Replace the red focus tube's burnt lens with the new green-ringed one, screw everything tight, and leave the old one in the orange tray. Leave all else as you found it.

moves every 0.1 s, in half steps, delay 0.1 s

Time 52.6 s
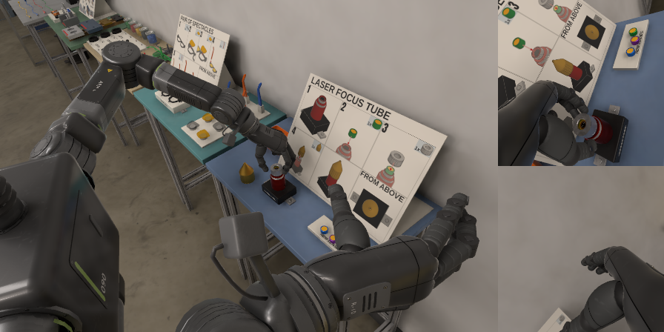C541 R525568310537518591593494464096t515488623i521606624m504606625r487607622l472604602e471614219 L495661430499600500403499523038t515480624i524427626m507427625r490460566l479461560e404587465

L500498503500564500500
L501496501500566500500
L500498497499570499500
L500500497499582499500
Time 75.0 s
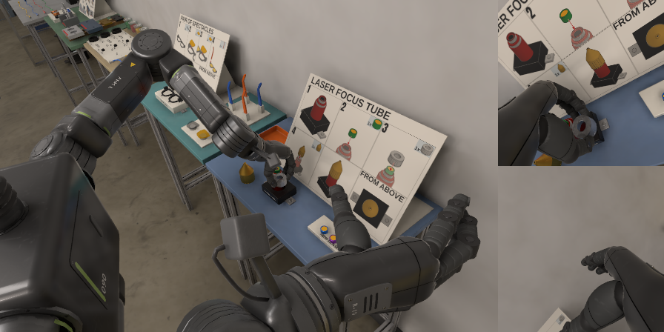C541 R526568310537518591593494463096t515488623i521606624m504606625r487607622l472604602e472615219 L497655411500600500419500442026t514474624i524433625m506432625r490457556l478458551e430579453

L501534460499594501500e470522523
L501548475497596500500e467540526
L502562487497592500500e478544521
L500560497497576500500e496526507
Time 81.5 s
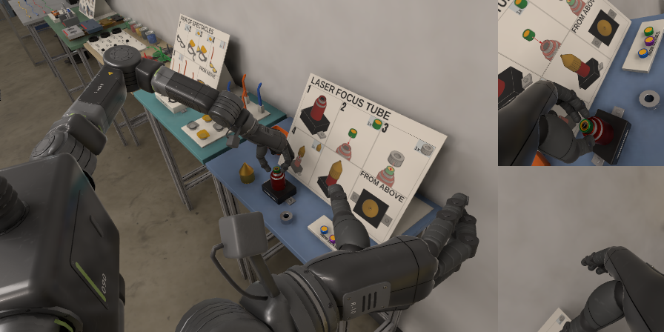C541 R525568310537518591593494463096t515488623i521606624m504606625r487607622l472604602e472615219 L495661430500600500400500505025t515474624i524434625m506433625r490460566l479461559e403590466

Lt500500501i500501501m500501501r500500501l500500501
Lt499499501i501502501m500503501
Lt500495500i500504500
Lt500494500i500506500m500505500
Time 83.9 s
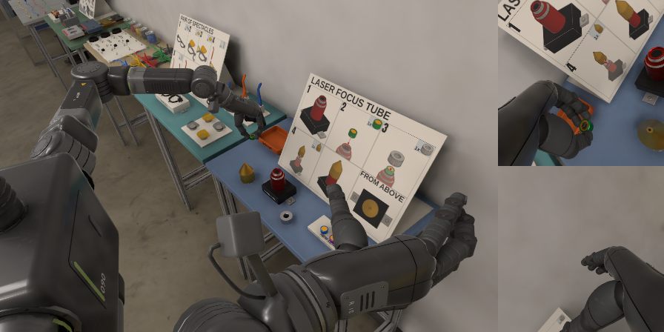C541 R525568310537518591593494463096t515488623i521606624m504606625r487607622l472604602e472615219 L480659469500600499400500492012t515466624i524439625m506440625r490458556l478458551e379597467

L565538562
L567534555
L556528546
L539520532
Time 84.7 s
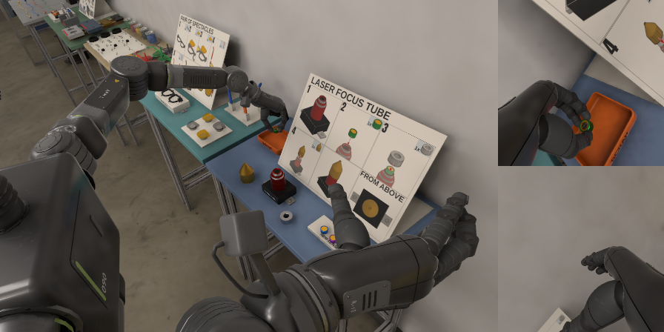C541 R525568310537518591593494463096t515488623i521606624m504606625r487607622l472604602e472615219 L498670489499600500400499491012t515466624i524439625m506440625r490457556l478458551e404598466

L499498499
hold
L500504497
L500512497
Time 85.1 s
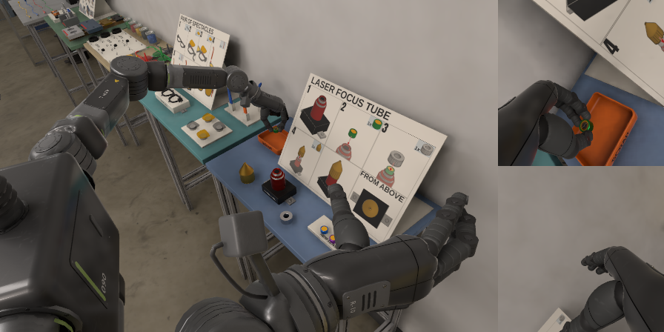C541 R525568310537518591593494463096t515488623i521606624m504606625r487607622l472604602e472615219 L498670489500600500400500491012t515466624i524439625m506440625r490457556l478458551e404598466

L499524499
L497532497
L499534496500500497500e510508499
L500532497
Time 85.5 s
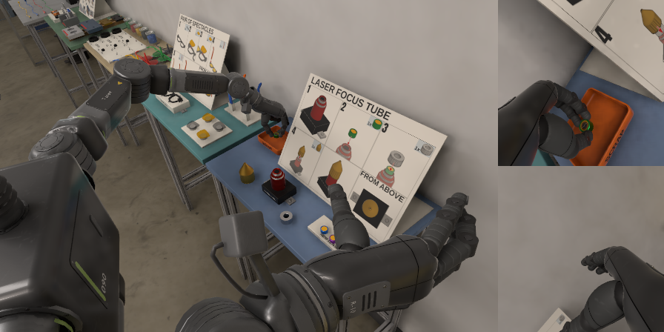C541 R525568310537518591593494463096t515488623i521606624m504606625r487607622l472604602e472615219 L498676488500600500400500491012t515466624i524439625m506440625r490457556l478458551e405600466

L500522500
L497514500t501490498i498507498m500503499
L499504499
hold
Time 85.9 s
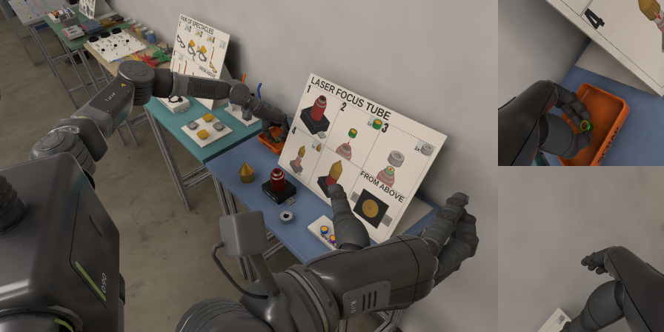C541 R525568310537518591593494463096t515488623i521606624m504606625r487607622l472604602e472615219 L498681488500600500400500491012t515467624i524439626m506440625r490457556l478458551e406601466

L500500497
hold
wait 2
L499498499t501495499i499504499m500501500
Lt501500500i500501500m500501500
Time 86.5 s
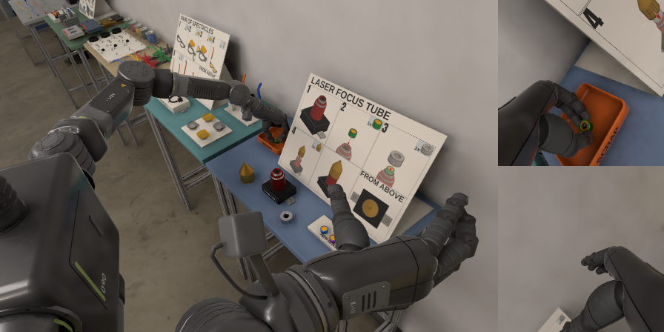C541 R525568310537518591593494463096t515488623i521606624m504606625r487607622l472604602e472615219 L498681488501600500400501491012t515467624i523439626m506440625r490457556l478458551e406601466

Lt500501500i500499500m500499500
Lt500502500i500498500m500498500
Lt500502500i500497500m500497500
Lt500502500i500497500m500497500
Lt500504500i500497500m500497500
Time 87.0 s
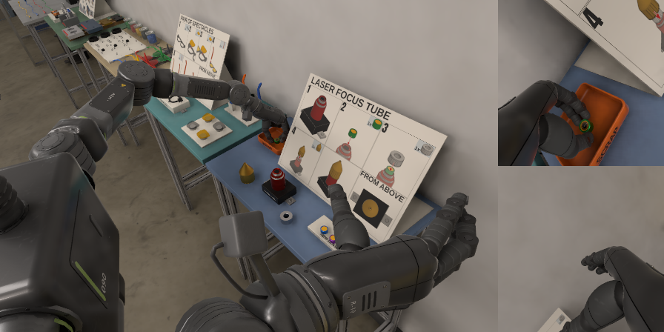C541 R525568310537518591593494463096t515488623i521606624m504606625r487607622l472604602e472615219 L498681488500600500400500491017t515469625i524436626m506438625r490457556l478458551e406601466

hold
Lt500504500
hold
hold
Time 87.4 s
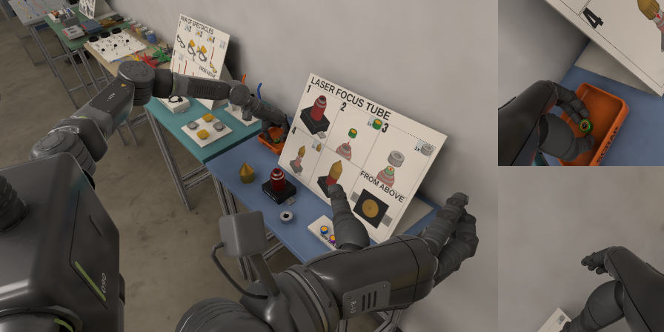C541 R525568310537518591593494463096t515488623i521606624m504606625r487607622l472604602e472615219 L498681488500600500400500491024t515473625i524433626m506435625r490457556l478458551e406601466

L500496500
L500492500
L499486499t500499500i500501500r500501502l500501502
L497474497r500501504l501502503
L497456497m500499500r500503505l501502506
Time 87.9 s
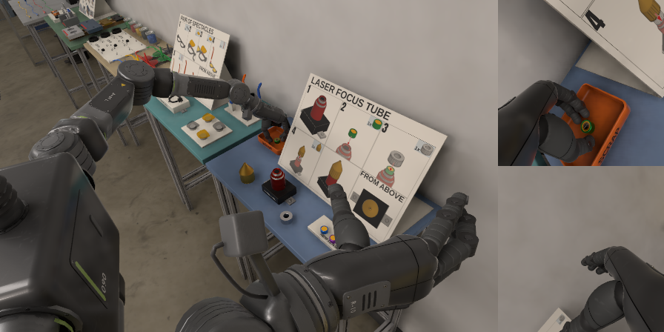C541 R525568310537518591593494463096t515488623i521606624m504606625r487607622l472604602e472615219 L498680488501600500400501491025t515474625i524433626m506435625r490458556l478459552e406601466

L492438491t500499500r500501506
L479432478l500500503
L461438460r500499503l500500502
L445448439r500500502l500500502
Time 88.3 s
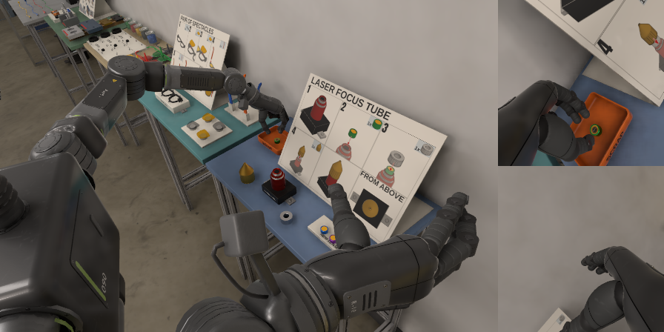C541 R526568310537518591593494464096t515488623i521606624m504606625r487607622l472604602e472615219 L496669486501600500400501491023t515473625i524434626m506434625r490460563l479461557e400597467

L436454425r500500502
L437460420
L452466416499498501500
L481474410
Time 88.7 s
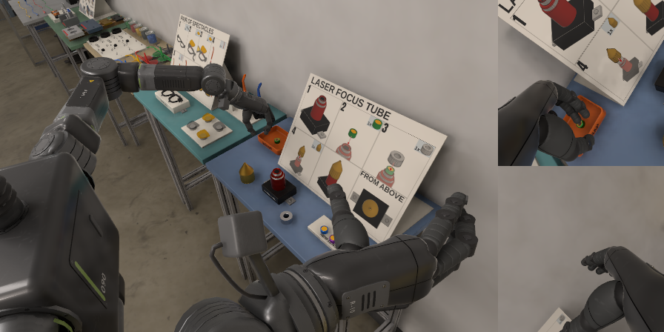C541 R525568310537518591593494464096t515488623i521606624m504606625r487607622l472604602e472615219 L485660474501600500400501491023t515472625i524434626m506434625r490460565l479461559e383596468

L510480404500496503500e520486500
L533486399500492503500e555472500
L547488396499492501500e578462497
L550490396499492501500
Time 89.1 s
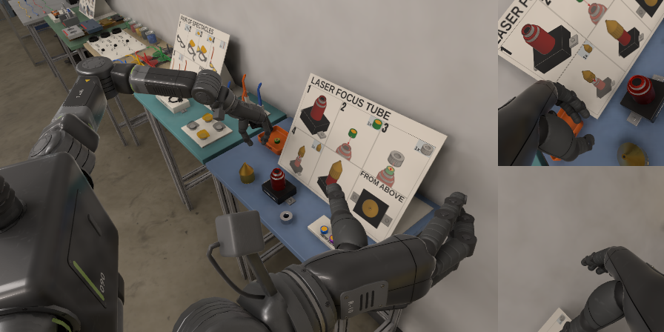C541 R525568310537518591593494463096t515488623i521606624m504606625r487607622l472604602e471615219 L484654451500600501401501487023t515472625i524434626m506434625r490460566l479461559e385594468

L549492398500490500500
L549494398500490500500
L553498399499492499500
L554504403499492499500e610478458
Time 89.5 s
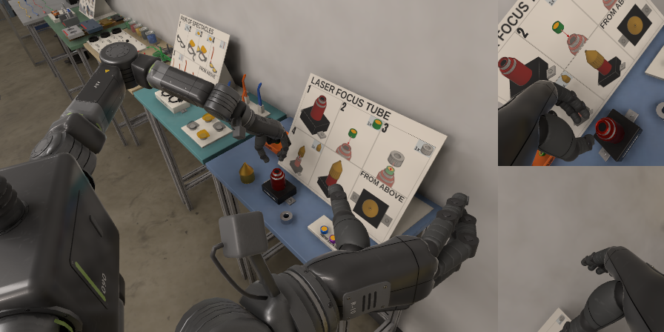C541 R525568310537518591593494463096t515488623i521606624m504606625r487607622l472604602e472615219 L496653429500600501402500480023t515472625i524434626m506434625r490460566l479461559e406587465

L556512405500490500500e610480450
L557518406500492500500e609490440
L557526409500492500500
L558528411499492499500
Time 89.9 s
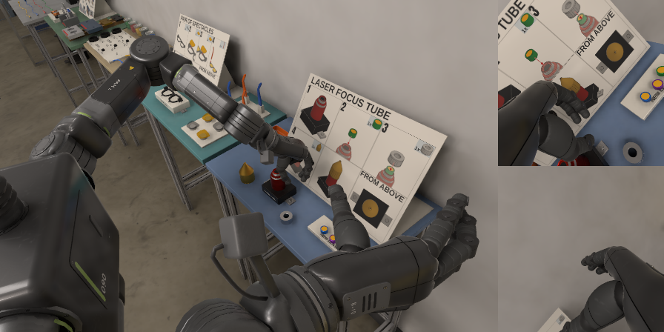C541 R525568310537518591593494463096t515488623i521606624m504606625r487607622l472604602e472615219 L508656409500600500403500474023t515472625i524434626m506434625r490460566l479461559e430584455

L557534412499492499500
L555534413499494499500e582524421
L554532415500494500500e572520417
L551528420501494499500e561524419
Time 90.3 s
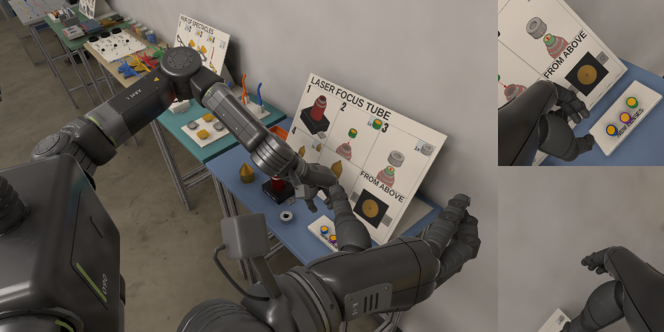C541 R526568310537518591593494463096t515488623i521606624m504606625r487607622l472604602e472615219 L522663390499600500405499469023t515472625i524434626m506434625r490459566l479461559e449588439

L541524436500494497500e547522430
L526514461e528514454
L513506482499498499500e515510475
L503500494e504508493
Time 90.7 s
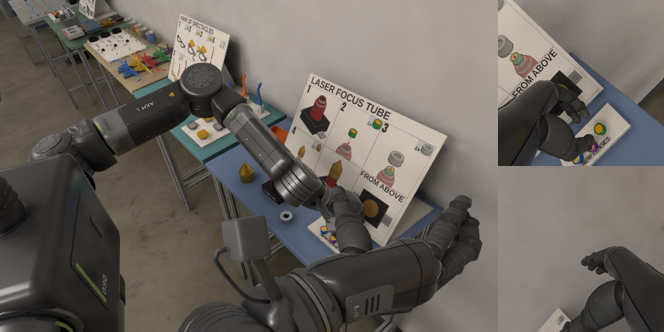C541 R526568309537517591593495463096t515488623i521606624m504606625r487607622l472604602e472615219 L531669376500600500406500465023t515472625i524434626m506434625r490459566l479461559e460592425

Le500502500
hold
hold
hold
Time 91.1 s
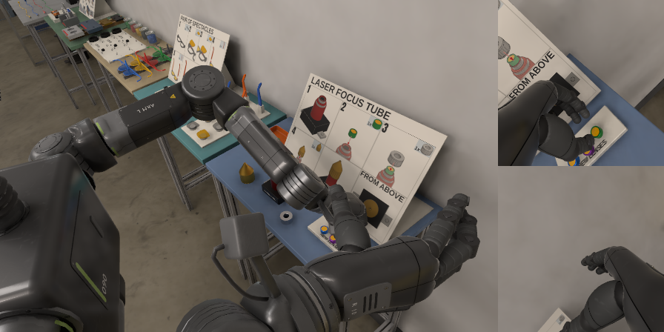C541 R526568310537518591593494464096t515488623i521606624m504606625r487607622l472604602e472615219 L532669375500600500406500465023t515472625i524434626m506434625r490459566l479461559e460593424

hold
L497498503
hold
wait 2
L497504503t500502500i500497500m501498500
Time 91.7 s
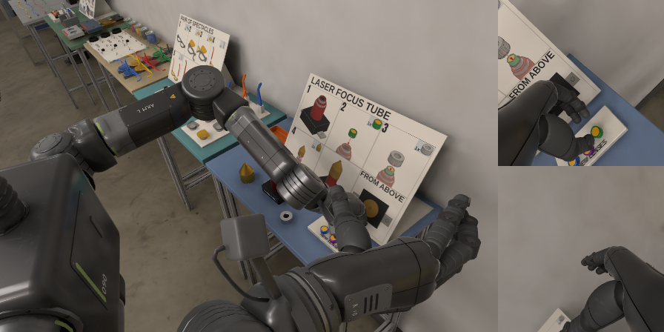C541 R526568310537518591593494463096t515488623i521606624m504606625r487607622l472604602e472615219 L532669375500600500406500465023t515472625i524434626m506434625r490459566l479461559e460593424

L497512503
L497522503
L497530503m500499500
L497532503
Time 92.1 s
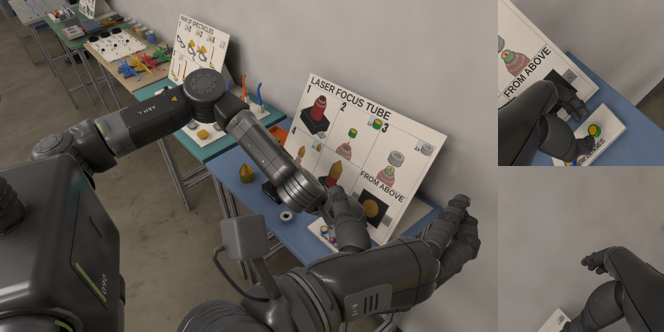C541 R526568310537518591593494463096t515488623i521606624m504606625r487607622l472604602e472615219 L532673375500600500406500465027t515474625i524431626m507432625r490459566l479461559e461595424

L497528503
L499520501
L499512501
hold
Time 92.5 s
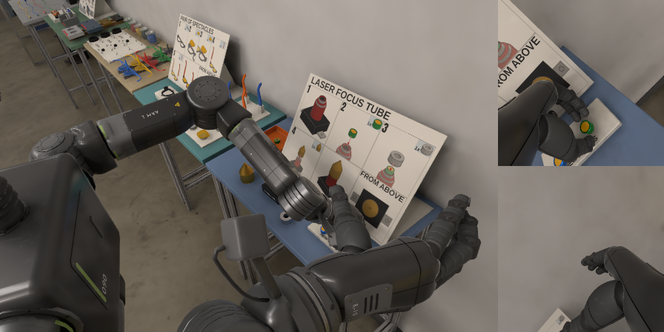C541 R526568310537518591593494463096t515488623i521606624m504606625r487607622l472604602e472615219 L532679375500600500406500465027t515474625i524431626m506432625r490459566l479461559e461599423

hold
L496498501
hold
Lt500496500i500504500m500503500
L499498501t500494500i500506500m500505500
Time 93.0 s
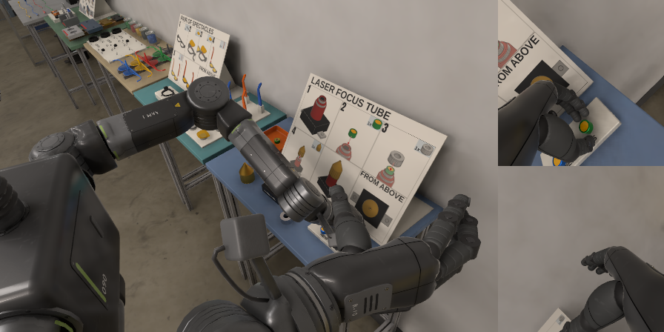C541 R526568310537518591593494463096t515488623i521606624m504606625r487607622l472604602e472615219 L532679375500600500406500465027t515474625i524431626m506432625r490459566l479461559e461599423

Li500507500m500505500
Lt500495500i500507500m500505500
Lt500495500i500507500m500505500
Lt500500499i500502499m500505500
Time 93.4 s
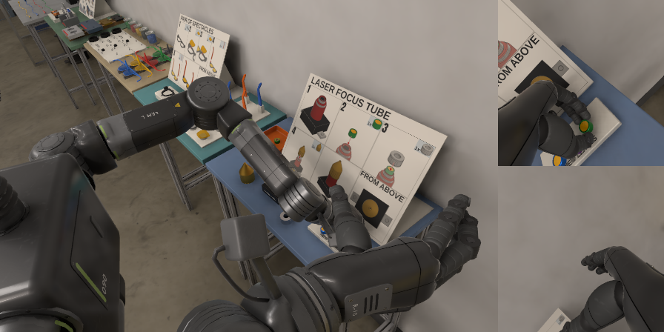C541 R526568310537518591593494463096t515488623i521606624m504606625r487607622l472604602e472615219 L532679375500600500406500465016t515469625i524438626m506437625r490459566l479461559e461599423

Lt500498499i500504499m500501499
Lt501492498i499505499m500502499
Lt502487497i499506498m500503498r500500497l500500498
Lt502485496i498507497m499505498l501500497
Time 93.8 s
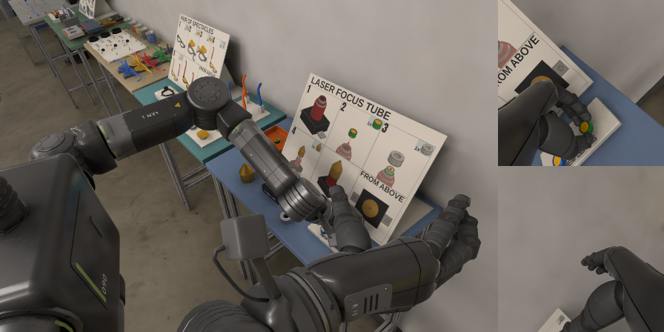C541 R526568310537518591593494463096t515488623i521606624m504606625r487607622l472604602e472615219 L532679375500600500406500465014t514469624i524440626m507439625r490459566l479461559e461599423

Lt502487496i498508497
L499488501r500500497l501499498
L497478503l500500498
L494460506r500500497l500500498e497474506
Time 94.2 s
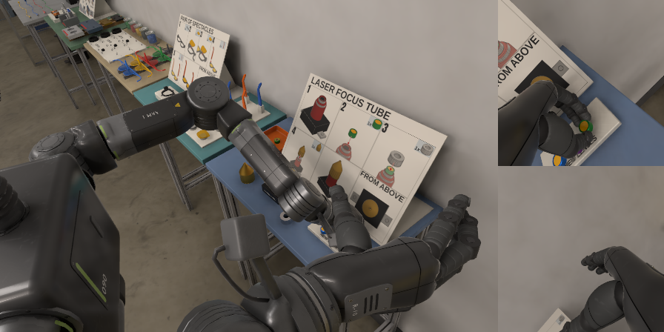C541 R526568310537518591593494463096t515488623i521606624m504606625r487607622l472604602e472615219 L532679375500600500406500465012t515467624i524440626m506440625r490460563l479460557e461599423

L491446511501502501500r500500497l500500498e491464514
L481442526501506501500e481458529
L469448546500508500500r499499497l500499498
L456458567500512500500
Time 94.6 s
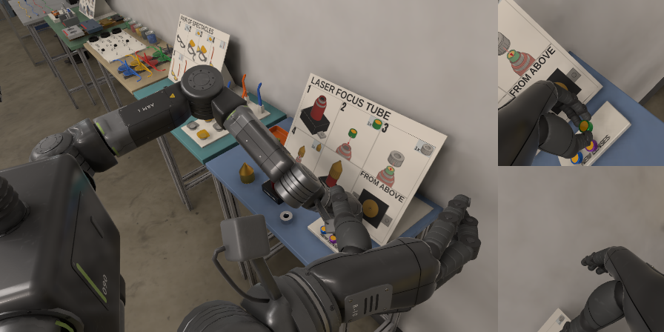C541 R526568310537518591593494463096t515488623i521606624m504606625r487607622l472604602e472615219 L530669378500600500406500467012t515467624i524440626m506440625r491460559l479460554e459592427

L446468580500514500500
L442472587500516500500r500499499l500499498e423480585
Re500500500 L442476587500516500500e418480576
L443474585500516500500e412484570
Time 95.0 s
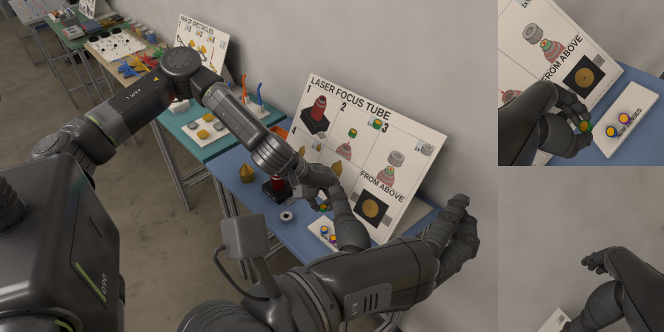C541 R526568310537518591593494464096t515488623i521606624m504606625r487607622l472604602e471614219 L519661394500600501403500476012t515467624i524440626m506440625r490459557l478459552e445587444

L440478585499516501500r500498499e405494566
L445474587500518500500
L442482587501518501500
L445488581500520500500
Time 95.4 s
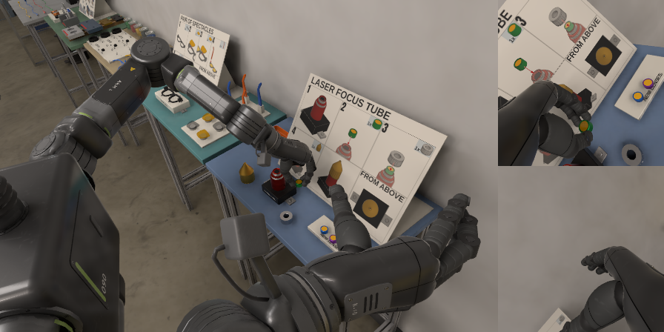C541 R526568310537518591593494464096t515488623i521606624m504606625r487607622l472604602e471615219 L507656412501600500401501489012t515467624i524440626m506440625r490457556l478458551e424585458

L450496573499520501500
L464506554499516501500
L477512536500510500500
L487514518e486504503
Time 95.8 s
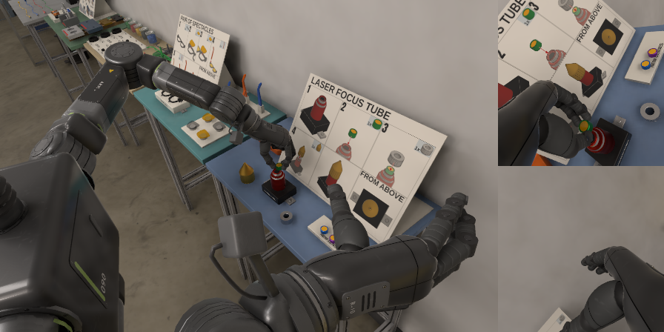C541 R525568310537518591593494464096t515488623i521606624m504606625r487607622l472604602e471615219 L496655427500600500400500502012t515467624i524440626m506440625r490457556l478458551e405588465

L496510504501502501500
L501504499
hold
Lt501489497i499509497
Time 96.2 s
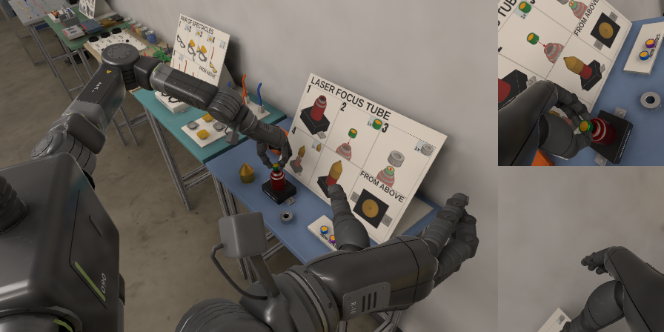C541 R525568310537518591593494463096t515488623i521606624m504606625r487607622l472604602e471615219 L495658430500600500400500505012t515467624i524440626m506440625r490457556l478458551e403589466

hold
hold
hold
hold
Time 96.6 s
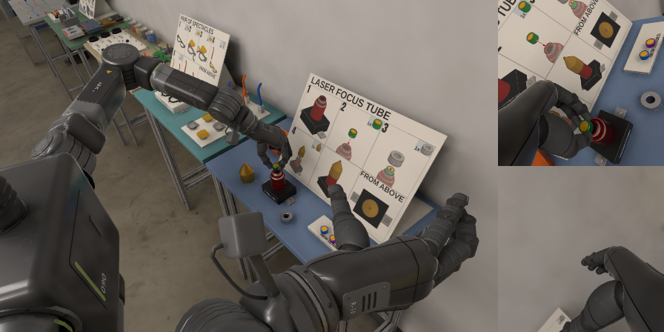C541 R525568310537518591593494463096t515488623i521606624m504606625r487607622l472604602e472615219 L495658430500600500400500505012t514467624i525440626m506440625r490457556l478458551e403589466

L500498497
hold
hold
hold
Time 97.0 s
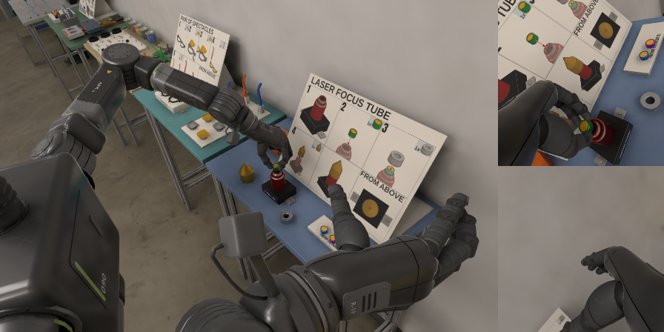C541 R525568310537518591593494463096t515488623i521606624m504606625r487607622l472604602e472615219 L495658429500600500400500505012t514467624i525440626m506440625r490457556l478458551e403589466

L499502499
L499506499
L499508501
L499510501
L500508500
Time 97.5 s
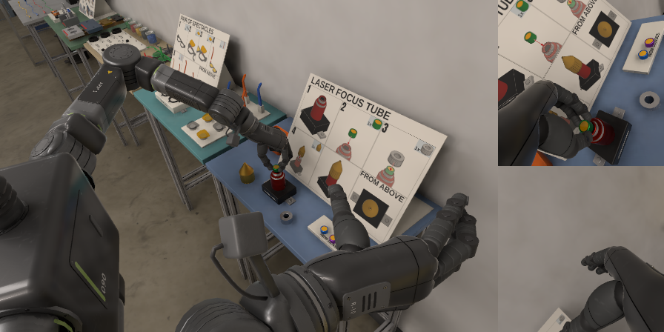C541 R525568310537518591593494463096t515488623i521606624m504606625r487607622l472604602e472615219 L495659429500600500400500505012t514467624i525440626m506440625r490457556l478458551e404589466

L500506500
hold
hold
hold
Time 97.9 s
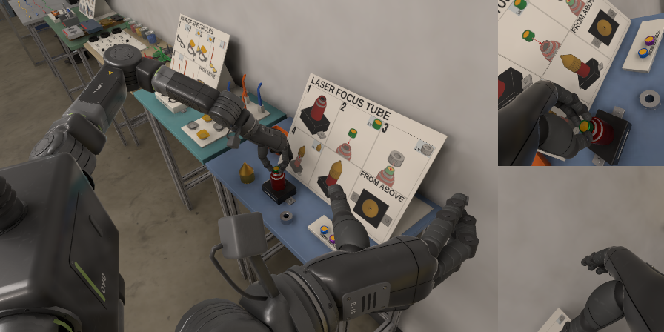C541 R525568310537518591593494463096t515488623i521606624m504606625r487607622l472604602e472615219 L495661429500600501400500505011t514467624i525441626m506441624r490457556l478458551e404590466

Lt501494499i499505499m500501500
Lt500499500i500500501m500500501
Lt500501500i500499500m500499500
L497502500t500501499i500498499m500498500
Lt500502499i500498499m500497500
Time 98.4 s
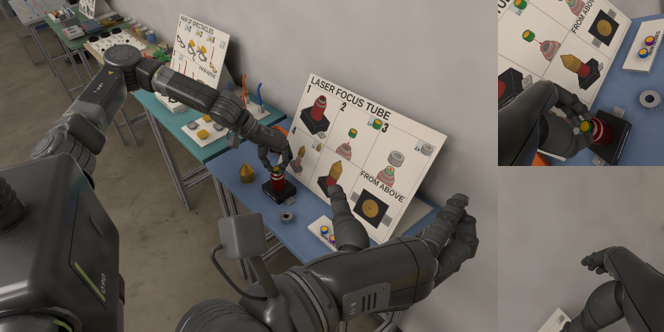C541 R525568310537518591593494463096t515488623i521606624m504606625r487607622l472604602e471615219 L495661429500600501400500505014t514469625i525440627m506441625r490457556l478458551e404590466

Lt500502500i500497500m500496501
Lt500508500i499490500m500489501r500502504l500501503
Lt501512500i499486499m500480501r500501503
Lt501511500i499488499m501477501r500502507l501502506
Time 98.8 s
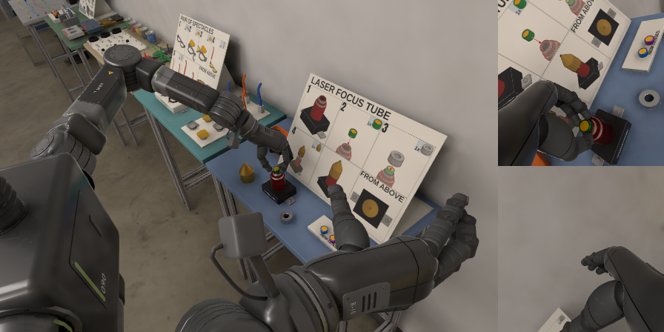C541 R525568310537518591593494463096t515488623i521606624m504606625r487607622l472604602e472615219 L495661429500600501400500505020t514472624i525435626m505438624r490457556l478458551e404590466

Lm501491501r500501504l500501503
Lm501501500r500500504
Lm500505500r500500502l500500502
Lr500500502
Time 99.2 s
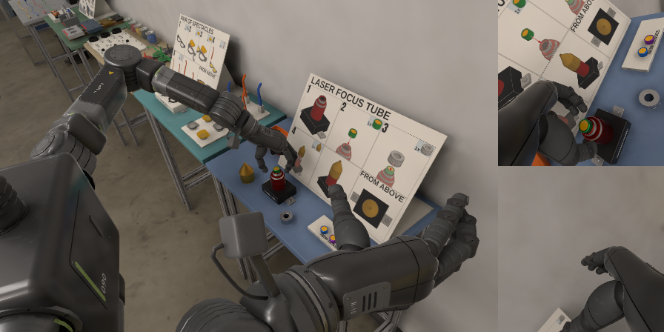C541 R525568310537518591593494463096t515488623i521606624m504606625r487607622l472604602e472615219 L495661429500600500400500505046t515483624i524423625m506420625r490459563l478460556e404590466

Lr500500502
L500494500m500501500r500500502l501500502
L500490500r500501501
L500480497499504499500r500501501
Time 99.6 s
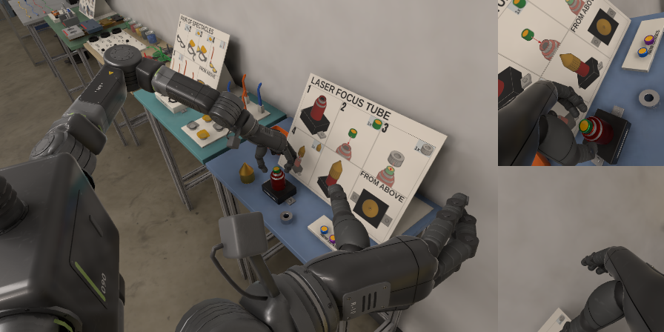C541 R525568310537518591593494463096t515488623i521606624m504606625r487607622l472604602e472615219 L495661429500600500400500505045t515483624i524423625m506423625r490459565l478460558e404590466

L499470490499510499500
L499468476500520500500
L502472456501530501500
L507486432500540500500e534484489
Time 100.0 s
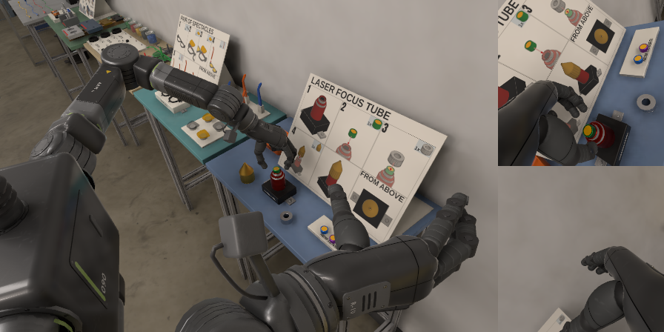C541 R525568310537518591593494463096t515488623i521606624m504606625r487607622l472604602e472615219 L495656427500600500401500513045t515483624i524423625m506424625r490460566l479460559e403588466

L507500412500548500500e547482485
L507520412500548500500
L506538425500544500500
L504552446497538500500
